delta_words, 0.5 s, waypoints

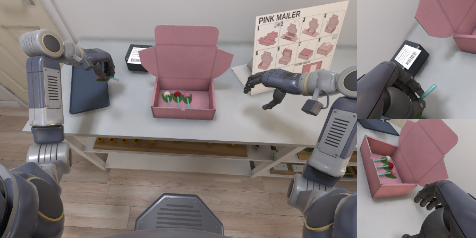R 256 416 342, -13 98 16, -66 -21 72, 62, tips 15 9 124, 21 86 125, 4 85 125, -13 86 122, -27 88 109. L -271 449 482, 0 100 8, -51 7 -86, 3, tips 15 -36 124, 21 -55 126, 4 -53 124, -12 -57 122, -28 -52 109. Base. Camera 564, 0 85 53, 100 0 0

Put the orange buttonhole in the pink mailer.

R right 0 open 1t500500500i500500500r500500500l500499500 L right 90 up 13 near 60 tipnear 2 cw 20 tipright 2 close 3t500489497i499507498m500501499r500501500l501501500 B500500500
